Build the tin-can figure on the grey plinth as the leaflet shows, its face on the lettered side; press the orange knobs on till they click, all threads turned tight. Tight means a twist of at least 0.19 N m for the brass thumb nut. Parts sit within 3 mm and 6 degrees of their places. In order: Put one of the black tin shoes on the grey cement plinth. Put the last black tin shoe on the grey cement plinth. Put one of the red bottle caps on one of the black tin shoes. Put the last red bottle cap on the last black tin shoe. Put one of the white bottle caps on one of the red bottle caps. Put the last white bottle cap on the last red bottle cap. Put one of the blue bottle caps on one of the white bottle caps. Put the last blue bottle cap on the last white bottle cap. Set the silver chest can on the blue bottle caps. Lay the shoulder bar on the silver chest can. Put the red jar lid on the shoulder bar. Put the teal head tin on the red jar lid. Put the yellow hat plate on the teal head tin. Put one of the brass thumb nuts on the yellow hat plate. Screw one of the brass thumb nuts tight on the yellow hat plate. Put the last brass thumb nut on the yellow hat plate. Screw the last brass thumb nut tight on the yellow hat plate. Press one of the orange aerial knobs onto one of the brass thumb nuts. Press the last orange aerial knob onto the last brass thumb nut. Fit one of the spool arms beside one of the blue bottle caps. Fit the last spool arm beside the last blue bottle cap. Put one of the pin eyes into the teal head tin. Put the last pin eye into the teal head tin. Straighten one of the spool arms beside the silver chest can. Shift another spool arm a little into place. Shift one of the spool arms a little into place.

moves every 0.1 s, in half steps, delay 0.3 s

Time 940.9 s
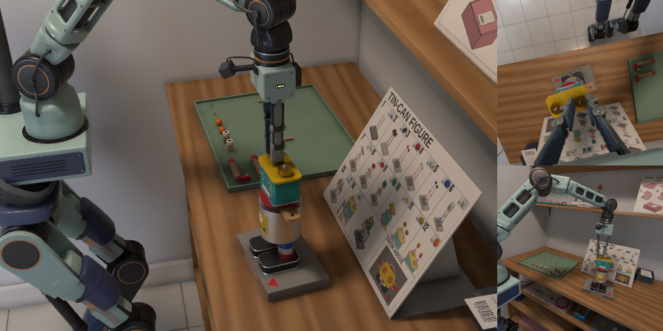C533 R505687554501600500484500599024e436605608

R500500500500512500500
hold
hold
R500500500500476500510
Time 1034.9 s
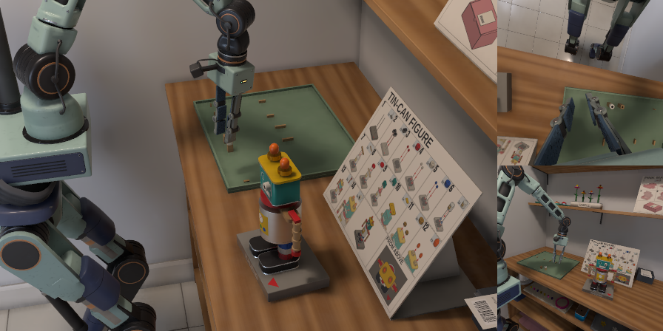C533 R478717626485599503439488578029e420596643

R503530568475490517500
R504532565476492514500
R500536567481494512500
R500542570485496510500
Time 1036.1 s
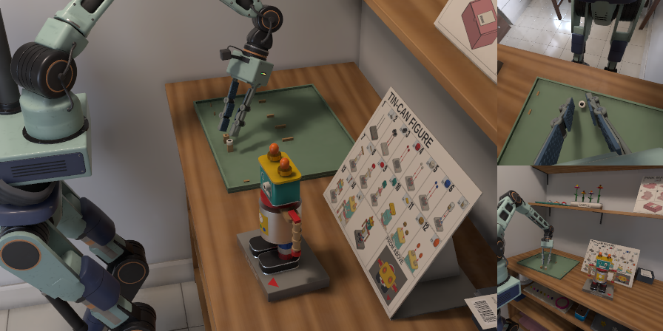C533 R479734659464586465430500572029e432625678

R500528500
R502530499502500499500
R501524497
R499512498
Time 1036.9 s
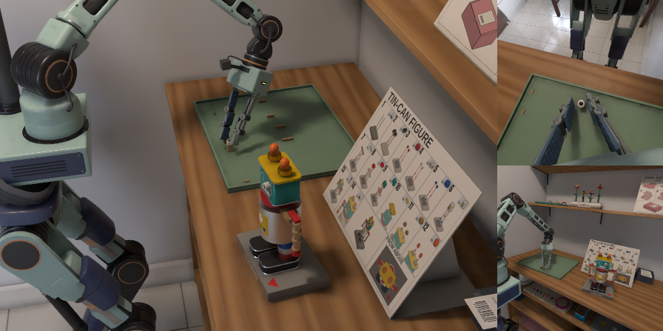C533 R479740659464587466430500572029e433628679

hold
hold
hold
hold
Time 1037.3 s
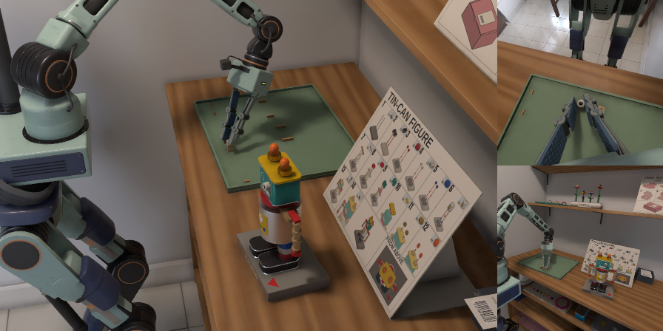C533 R479740659464587466431500573016e434628679

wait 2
R500480500
R499458498502500499500
R499432489504500498500
R498416479507502496500
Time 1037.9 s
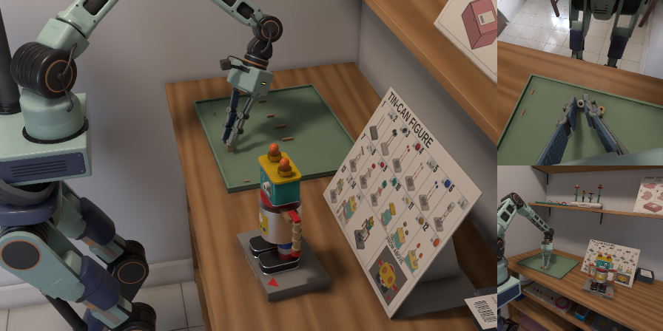C533 R479740659464587466431500572015e434628679

R497422463514504493500
R494436449520506490500
R492450437525510487500
R494458431529512485500
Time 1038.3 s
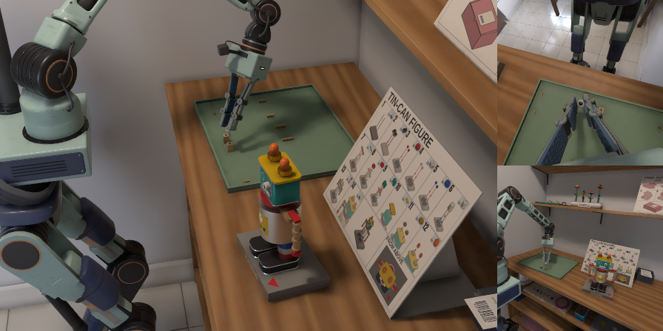C533 R479727656466589469431499573015e429618674

R494464427529514483500
R496468426528514481500
R495472424530514480500
R495476424528514481500
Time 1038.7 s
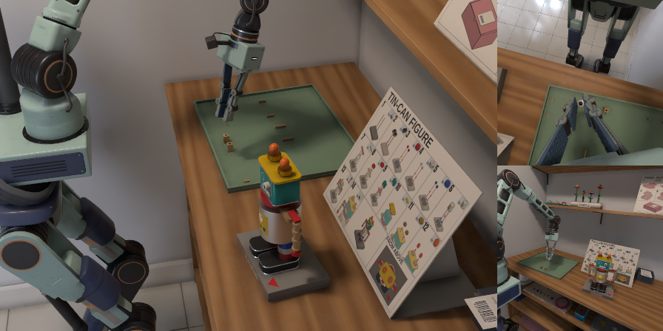C533 R478715644474596488436492576015e421603658

R497478423528514479500
R498480420528516479500
R498484420528516479500
R499486422525516478500
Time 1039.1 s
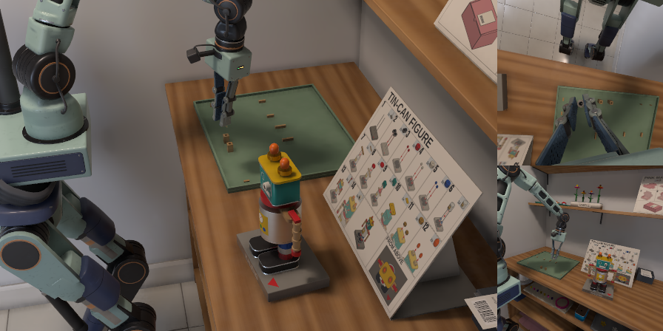C533 R477710629486599510441484580015e414593640

R501486423525518478500
R501486423525518478500
R503490422525518478500
R503492422523520479500
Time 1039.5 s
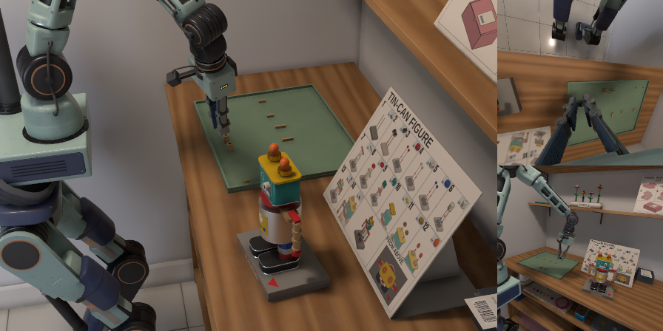C533 R476705610507594533449475582015e411590627

R503492422523520479500
R505492421522520477500e547528447
R507492420522522477500e548532440
R508494424522522477500e542536432
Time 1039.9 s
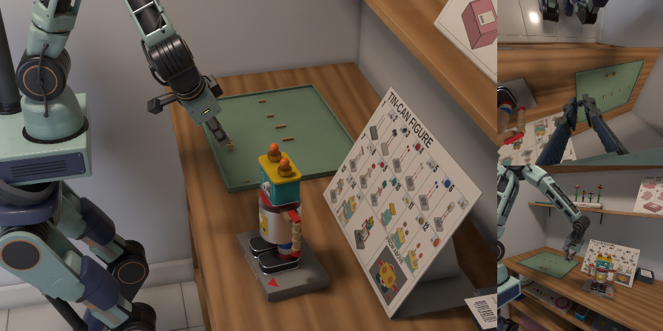C533 R476703593528584547456468584015e416592618

R510494423521522476500
R510496423520524477500
R514496426519522479500
R516496427517522480500
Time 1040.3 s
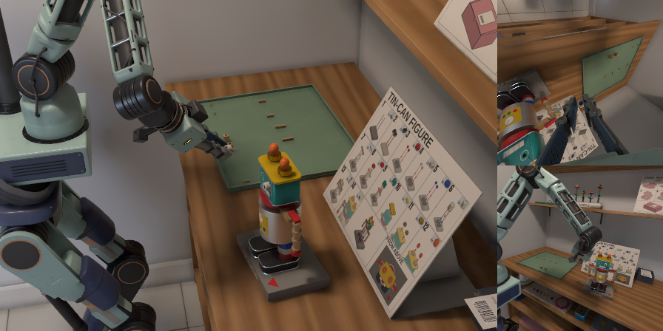C533 R478701576548569554463460584015e426599605

R521498422515518481500
R522498419511516486500
R521500435507510492500
R517498458
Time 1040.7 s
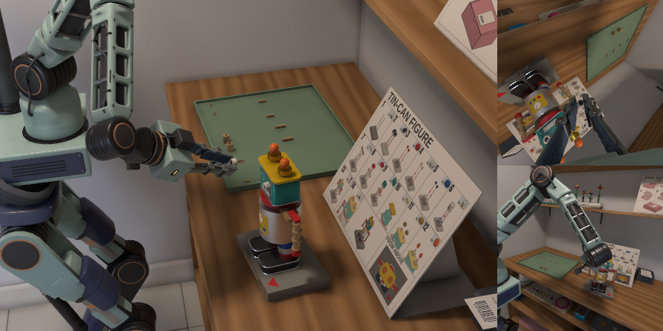C533 R481700559567552553469454583015e430607589

R510500479
R504500494e506506499
hold
hold
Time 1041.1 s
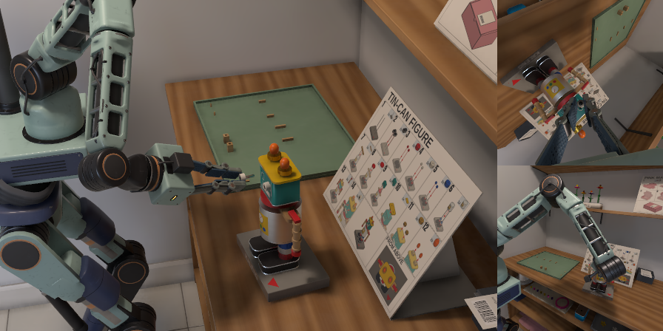C533 R485699546574544551472451582015e432615579

hold
R502500499500502500500
R507500501
R507498501502502499500
R507498501502504499500
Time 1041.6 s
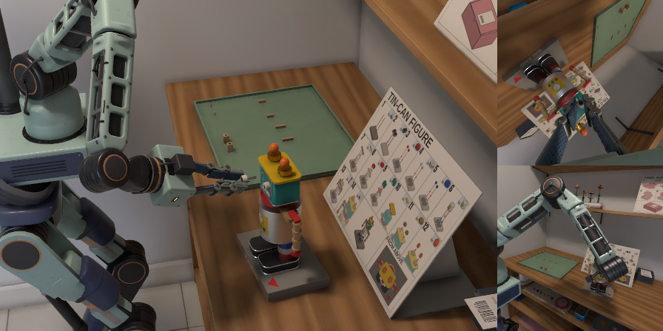C533 R485699545574544551472451583015e433615579

R507500501
R508500503
R508500503
R506500504
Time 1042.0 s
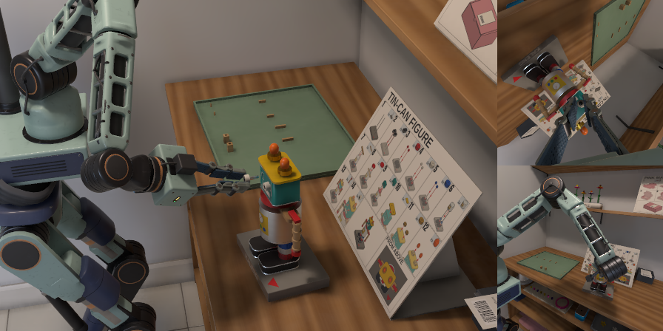C533 R487699545575543550474451583015e433615579

R506500504
R506500504
R508500503
R508500503
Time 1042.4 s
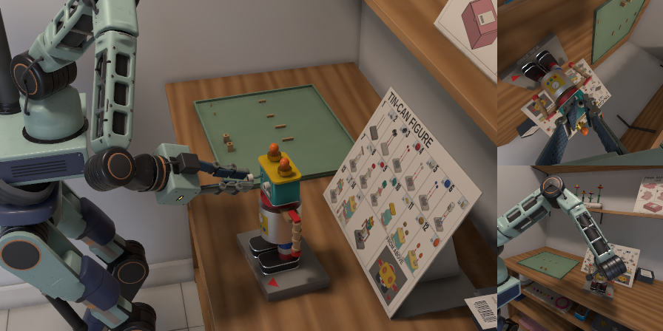C533 R488699545575543549474451583015e433615580

R508500503
R508500503
R510500502
R511500504
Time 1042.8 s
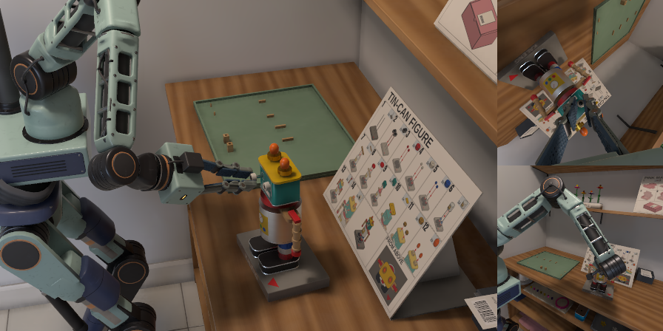C533 R490699546575543550474451583015e434615580

R509500504
R508500503
R505500502
R504500500
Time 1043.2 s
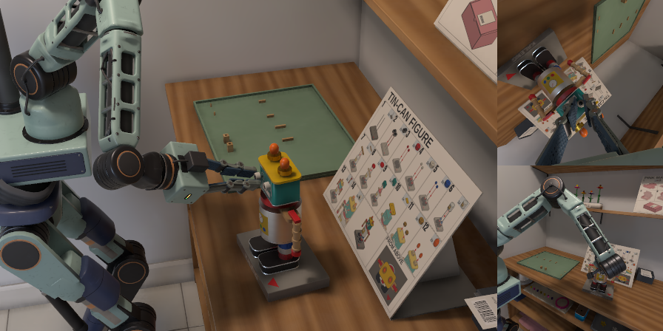C533 R492699547575543550474451583015e434615581

R503500501
hold
hold
R501500502499500498513
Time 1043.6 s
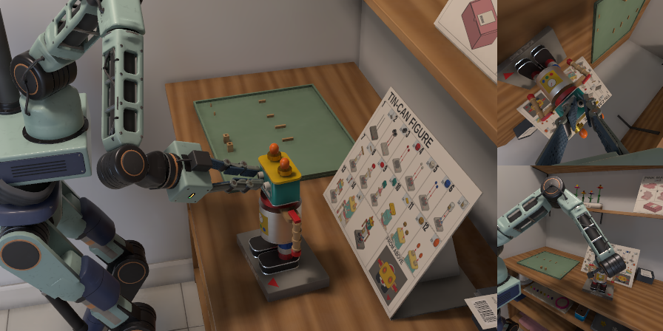C533 R493699547575543550474451583015e434615581

hold
hold
hold
hold
hold
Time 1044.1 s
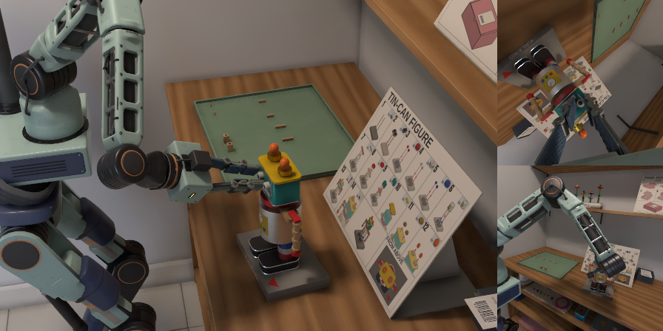C533 R493699547576543549473451583027e434615581

hold
R488494490
R472488481498500501500
R450484467495498503500
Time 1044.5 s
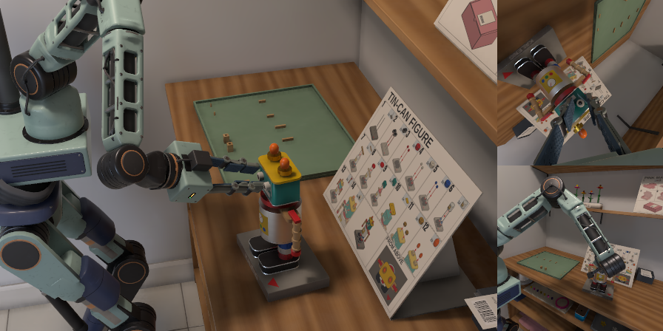C533 R493699547576543549473451583029e434615581

R435484457488494504500
R427492445480490506500e486502482
R431502439475490508500
R449514440475492508500
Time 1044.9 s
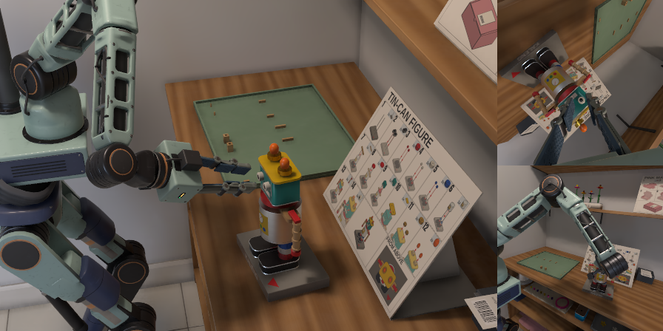C533 R487697543575545549474452584029e432614580

R475526446479492506500
R514540457479492506500
R547550469477494507500
R571552486473494509500
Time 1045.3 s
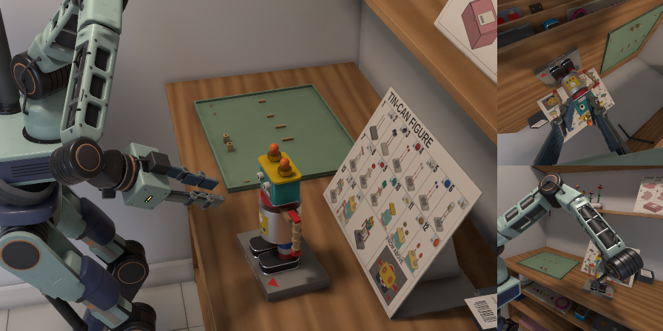C533 R473697531569556545470465589029e429615576

R585550495469494509500
R591548503469494509500e549512547
R591544507471496508500e549514552
R586540510474498506500
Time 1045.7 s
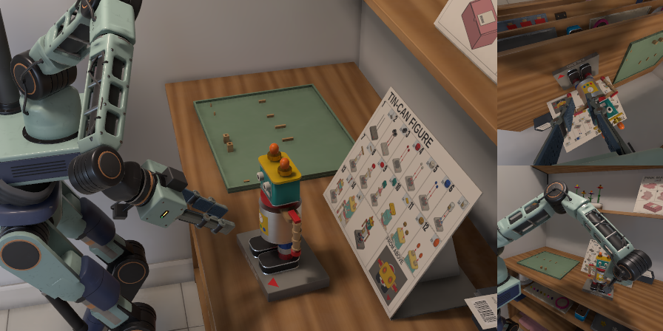C533 R481707524563567539466479592029e434620575

R575534511478500505500
R556526509
R538518508494500501500
R519508502
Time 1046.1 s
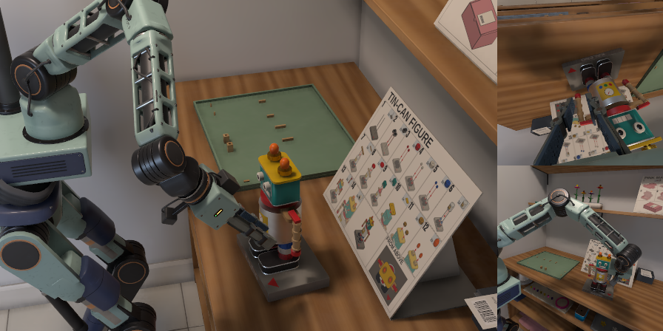C533 R500716525558577526463496593029e444624584

hold
R501500502500502500500
hold
hold
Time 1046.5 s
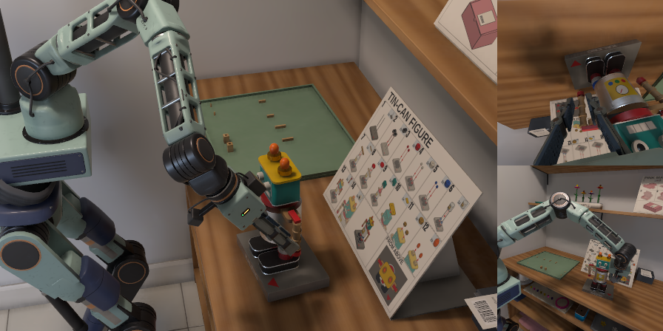C533 R508720526556580521463501593029e448626587

R507510501
R513520504502498499500
R517528507502496499500
R519528506
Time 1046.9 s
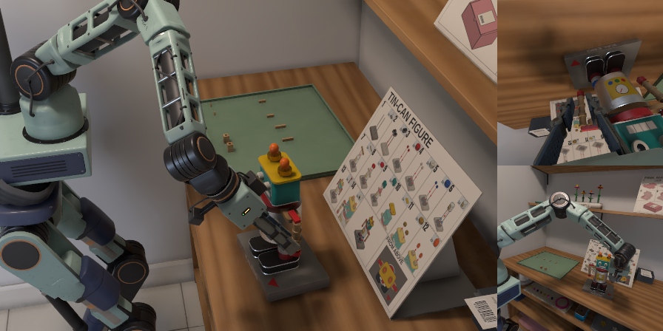C533 R509720526556580521464501593029e448626587

R516522505500498500500
R509516504
R503506501
hold
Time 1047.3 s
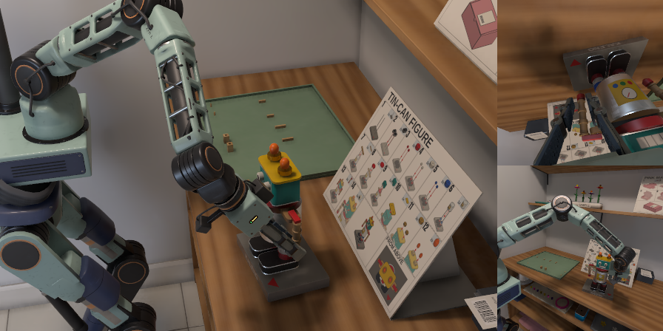C533 R512725527556580523462501593029e450629586

hold
R500500500500500500471
hold
hold
hold
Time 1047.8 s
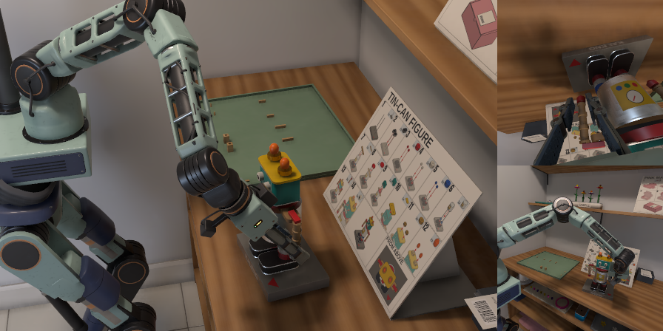C533 R513727528556580523462500592029e450631585

hold
hold
R500498500500504500500
R500496496500510500500
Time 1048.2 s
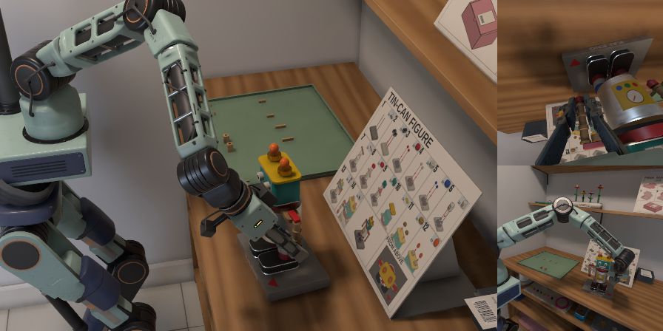C533 R513727528556580523462500592017e450631585

R502496495499512498500
R501498497
hold
R499500498
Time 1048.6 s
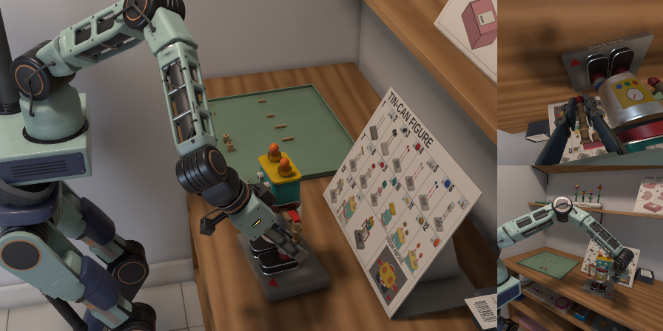C533 R513727527557580521465500594017e450630586

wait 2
R498500501498500501500
R498502501496500502500
R499504503
R501506502
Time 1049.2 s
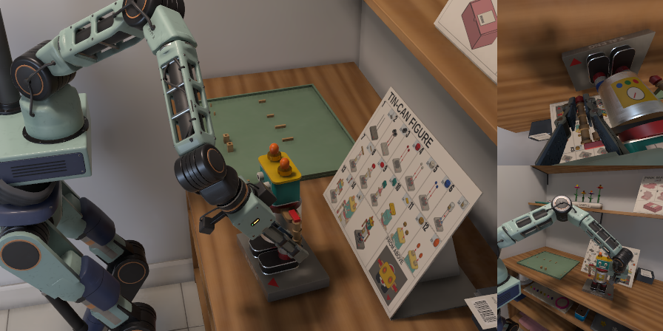C533 R513727527558579519467501595017e450629587

hold
R500504500
hold
hold
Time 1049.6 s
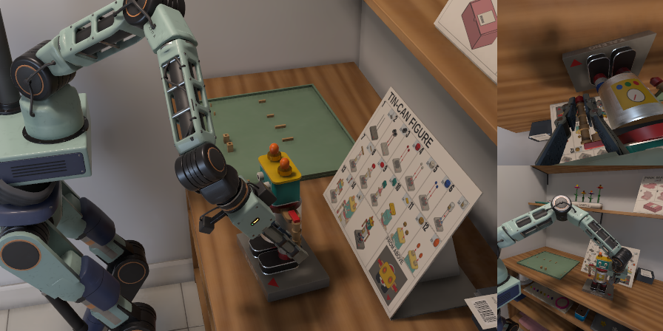C533 R513727527557580518467502595017e450629588

R500504500500500500510
R500504500500500500505
hold
hold
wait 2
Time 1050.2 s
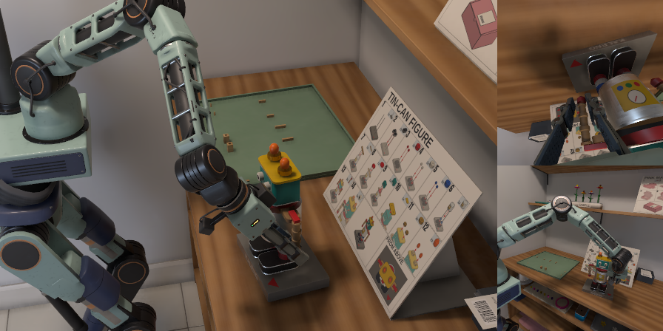C533 R513728527557580518468502595025e450629587

hold
R499500503
Re505504506
hold
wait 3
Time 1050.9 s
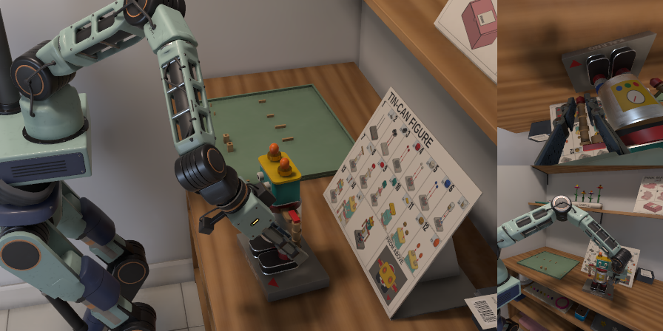C533 R513728527558580518468502595022e451629588

R499500503
R499500503500500500503
hold
R500500500500500500506
hold
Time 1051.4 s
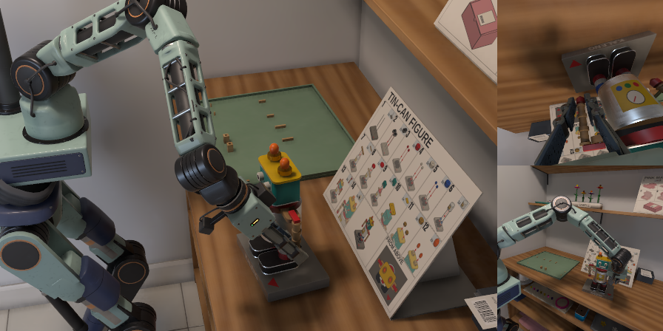C533 R513728528557580518467502595022e451629588

R500500500500500500506
hold
hold
hold
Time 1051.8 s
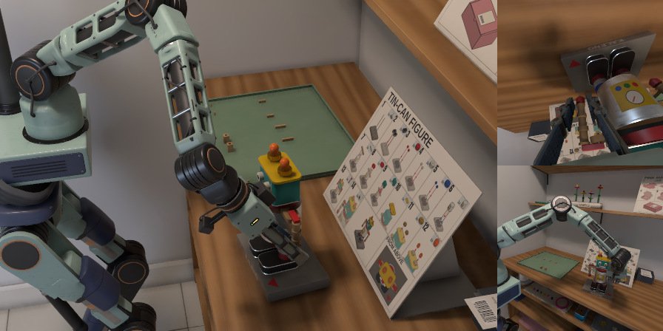C533 R513728528558580518467502595029e451629588

hold
hold
R500498496501500502500
R503496492503502501465
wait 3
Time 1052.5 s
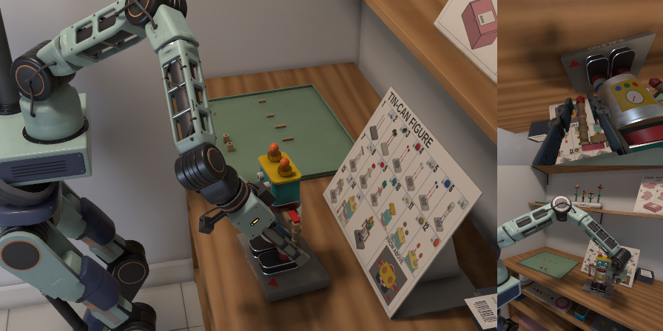C533 R513728528557580518467501595035e451629588

hold
hold
hold
R500496500500498500500
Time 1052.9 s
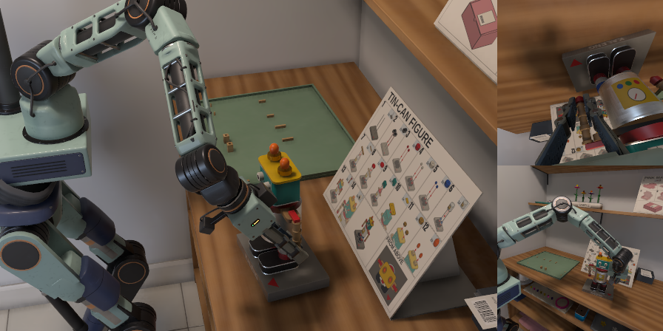C533 R513727527557580519468501595017e451630588

hold
R499496498
hold
hold
hold
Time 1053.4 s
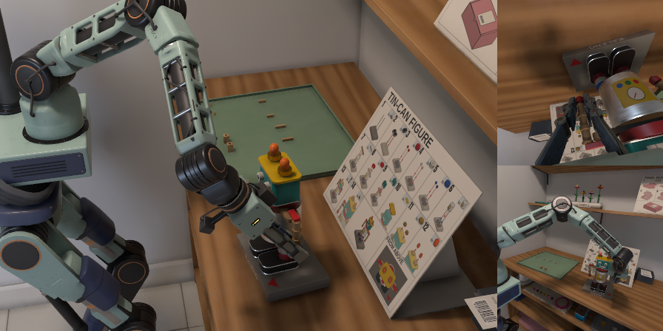C533 R513727527557580519467501595017e451630587

R499502503501500502500
R500504504
R500506504
R499508503
R498506501500500500500
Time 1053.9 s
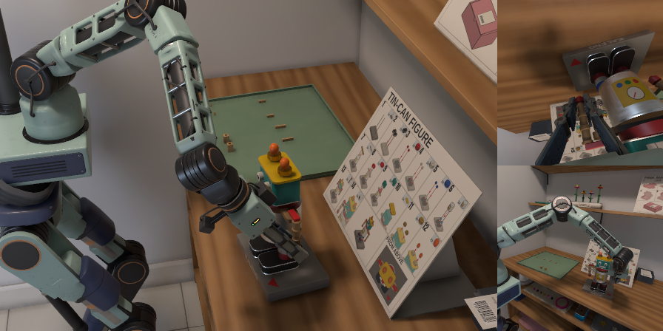C533 R513727527557580519468500595017e451630587

hold
hold
R500504500500500500510
R500504500500500500505
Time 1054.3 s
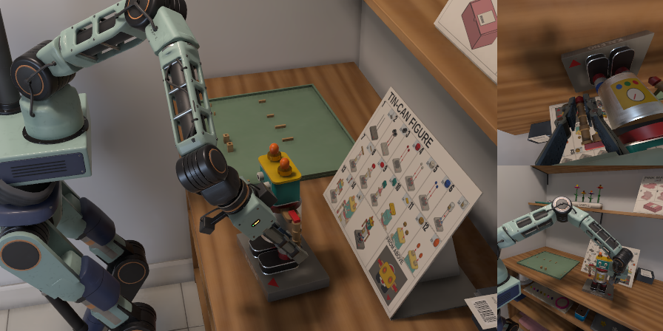C533 R513728527557580520468500595017e451630587

hold
hold
hold
hold
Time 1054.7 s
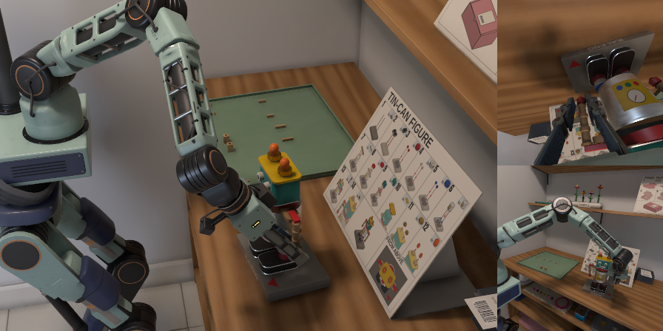C533 R513728527557580520468500595025e451630587

hold
R499500503
hold
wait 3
R498498501500500500503
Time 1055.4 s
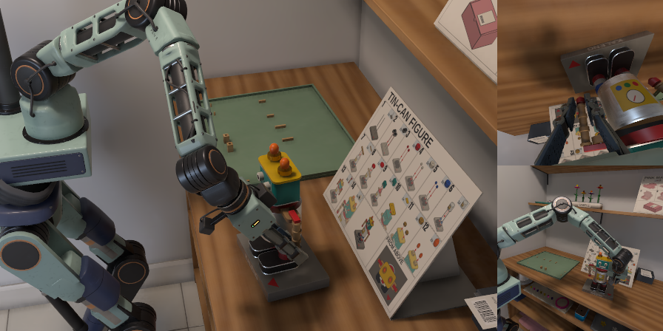C533 R513728528557580520468500595022e451630587

hold
R500500500500500500505
hold
R500500500500500500507
R500500500
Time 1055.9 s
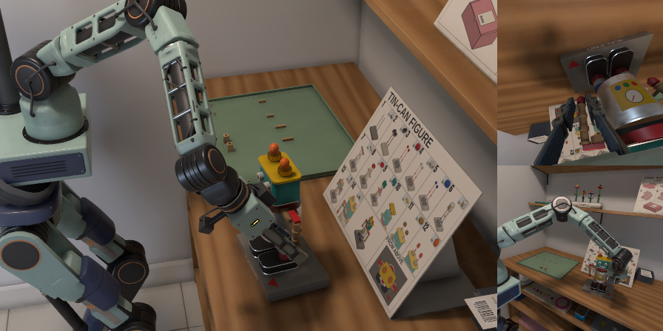C533 R513728528557580520468500595027e451630588

hold
hold
hold
hold
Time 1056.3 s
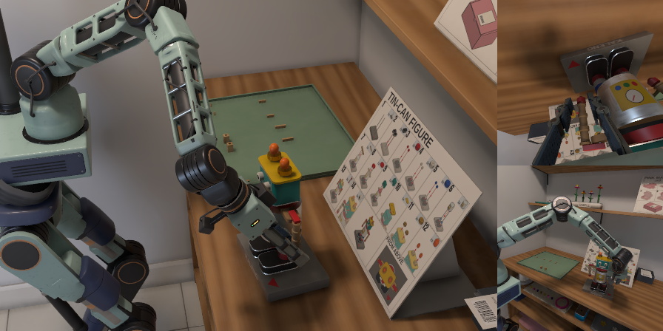C533 R513728528557580520468500595035e451630588

R501498497
R504494495499498498464
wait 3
R499500498
hold
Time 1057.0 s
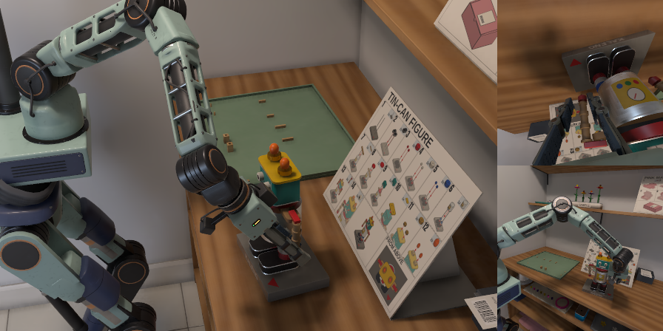C533 R514727527557580520467500594030e451630587

hold
R500498500
R500496500500502500500
hold
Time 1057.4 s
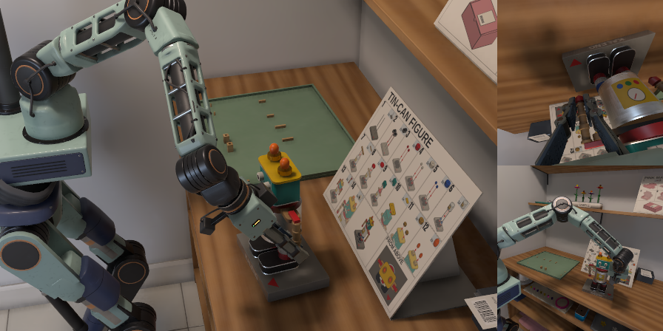C533 R513727527557580520467500594017e451630587

R500498500
hold
hold
R498500501
